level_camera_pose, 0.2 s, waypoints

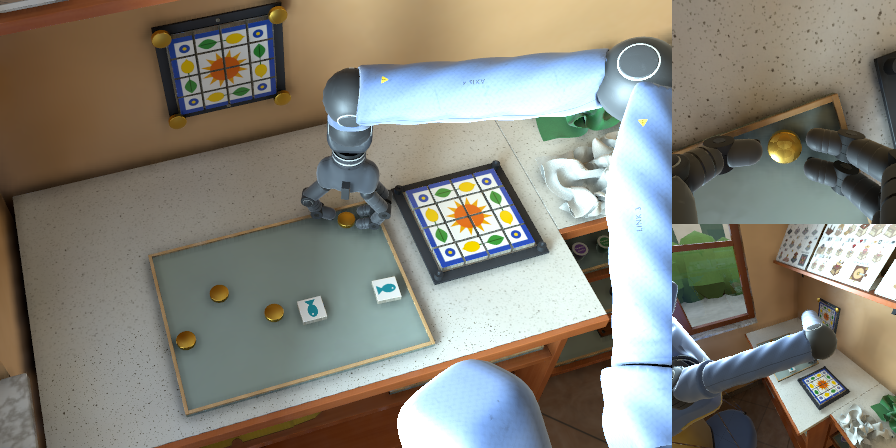R 35 1341 984, 0 100 0, 99 0 -11, 39, tips 0 -31 159, 15 29 160, -15 30 161. Base. Camera 1358, 1 81 59, 100 -1 0
R509835496500600500599500489039t500500500i500500500m500500500 B500500500

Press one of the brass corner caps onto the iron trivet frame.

R509836496500600500599500490038m500499500
